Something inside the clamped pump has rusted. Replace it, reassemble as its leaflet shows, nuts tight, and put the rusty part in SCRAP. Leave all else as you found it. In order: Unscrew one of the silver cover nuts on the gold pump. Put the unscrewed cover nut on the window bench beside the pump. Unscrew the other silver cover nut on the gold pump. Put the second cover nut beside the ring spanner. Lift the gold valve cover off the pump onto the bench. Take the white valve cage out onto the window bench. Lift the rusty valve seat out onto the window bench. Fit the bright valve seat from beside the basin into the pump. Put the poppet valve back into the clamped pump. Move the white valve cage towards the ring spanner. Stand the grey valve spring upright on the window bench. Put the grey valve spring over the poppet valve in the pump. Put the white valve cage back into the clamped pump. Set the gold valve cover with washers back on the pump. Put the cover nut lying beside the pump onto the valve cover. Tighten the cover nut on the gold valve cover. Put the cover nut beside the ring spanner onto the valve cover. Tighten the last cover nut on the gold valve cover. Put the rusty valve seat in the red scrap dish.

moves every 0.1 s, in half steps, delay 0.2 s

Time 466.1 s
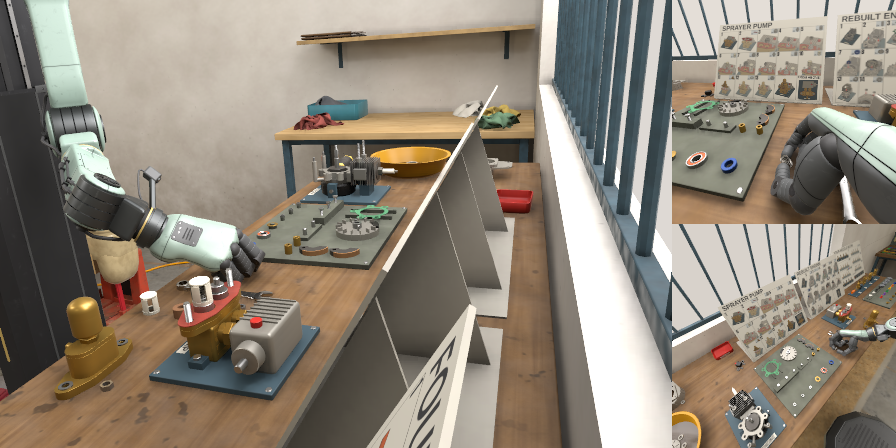C518 R457593464531579553591492459001t523540629i525568631m509553580r486550571e371536516

Rr500500499
hold
Rt500503499i500497498
Rt500501500i500499500
Rt500499500i500501500r500500501
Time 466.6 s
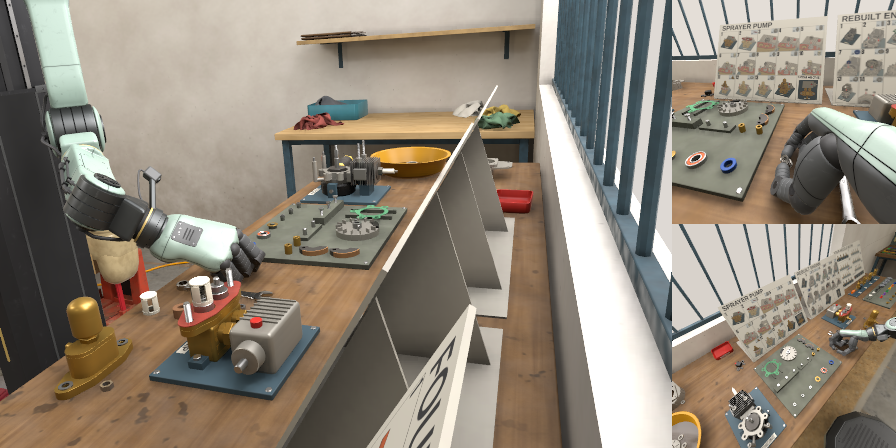C518 R457593464531579553591492459001t523540629i525568631m509553578r486551570e372536516

hold
Rt500499500i500501500
Rt500499500i500501500
Rt500496500i500503500
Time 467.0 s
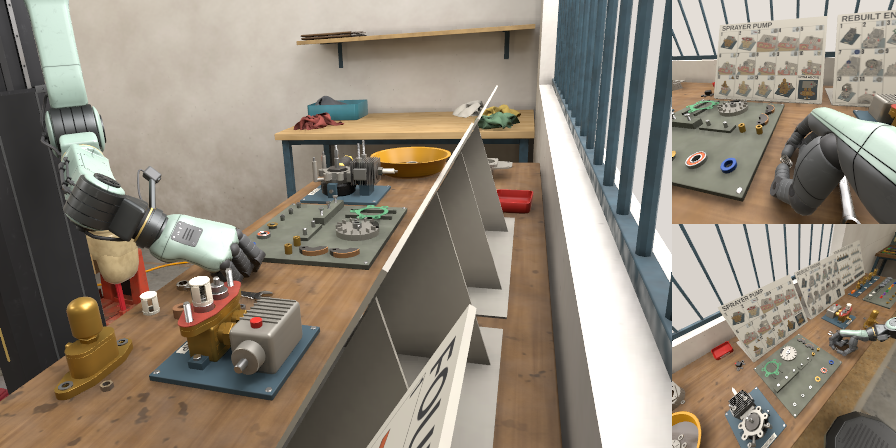C518 R457593464531579553591492459003t523539629i524570631m509553578r486551571e371536516

Rt499494501i499507499m500500504r500500502
Rt499494500i499506499m500500507r500500504
Ri500503499m499500507r500501506
Rm499500506r500500507
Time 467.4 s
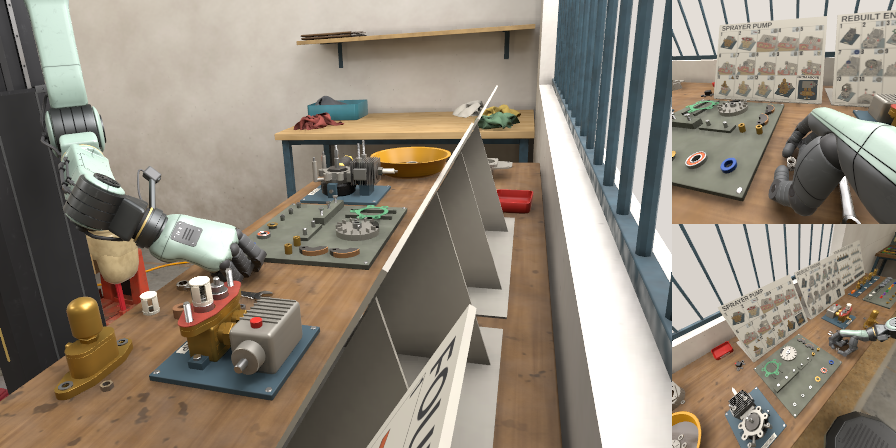C518 R457593464531579553591492459011t523534629i524576631m509553582r486550572e371536516

Rt499499500m500500504r500499506
Rt499499500m500500503r500499506
Rt498500500i499500500r501498506
hold
